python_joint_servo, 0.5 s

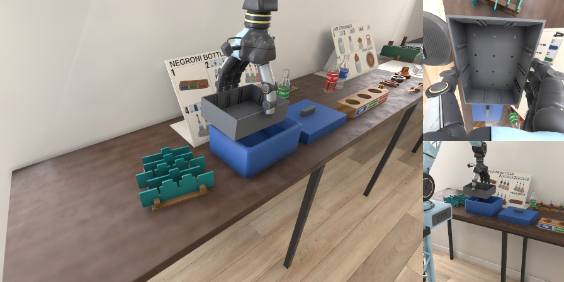R joints 0 28 4 107 1 41 1, 704 41 201, 6 4 -100, 100 2 6, 145, tips 0 -85 177, 30 84 179, 0 84 179, -30 84 179. Torso joints 561. Camera 281 448 452, 69 -46 -56, -57 -82 -3
arm.servo_j([0.003, 0.485, 0.062, 1.872, 0.018, 0.719, 0.021])
arm.gripper.move(0.145)
arm.move_thumb(0.000, -0.085, 0.177)
arm.move_index(0.030, 0.084, 0.179)
arm.move_middle(0.000, 0.084, 0.179)
arm.move_ring(-0.030, 0.084, 0.179)
torso.move(0.561)

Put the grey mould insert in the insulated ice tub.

arm.servo_j([0.077, 0.500, 0.060, 1.879, 0.027, 0.700, -0.062])
arm.gripper.move(0.130)
arm.move_thumb(0.000, -0.056, 0.182)
arm.move_index(0.030, 0.068, 0.182)
arm.move_middle(0.000, 0.067, 0.183)
arm.move_ring(-0.030, 0.068, 0.183)
